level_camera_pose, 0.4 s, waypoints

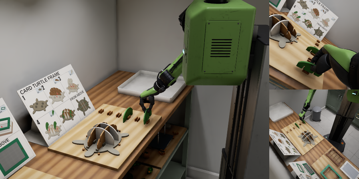R 64 781 1530, 0 100 0, -90 0 43, 1, tips 15 38 124, 24 53 126, 6 55 125, -10 40 64. Base. Camera 872, 0 40 92, 100 0 0
R516695633500600500410500543001t500500500i500500500m500500500r500500500 B500500500

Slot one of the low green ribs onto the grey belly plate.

R516695632501600500409501542000t502510497i499494498m499494497r500500496
